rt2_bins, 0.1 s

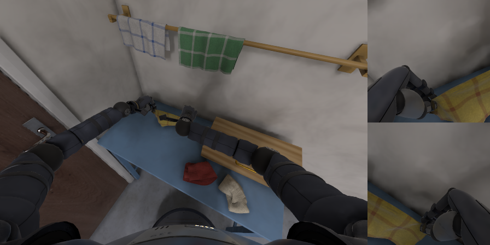R 632 -6 122, 40 6 -92, 88 -30 36, 0, tips 15 36 126, 20 49 125, 4 48 125, -13 47 122, -27 49 110. L 696 176 121, 27 -30 -92, -88 31 -36, 0, tips 15 -37 125, 21 -49 125, 4 -49 126, -13 -47 122, -28 -49 109. Base. Head 0 52. Camera 125 0 720, 61 0 -79, 0 -100 0

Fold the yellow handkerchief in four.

0 124 129 124 127 127 128 255 128 128 128 128 128 128 128 128 128 128 128 128 128 128 128 124 129 124 128 126 128 255 128 128 128 128 128 128 128 128 128 128 128 128 128 128 128 128 128 128 128 128
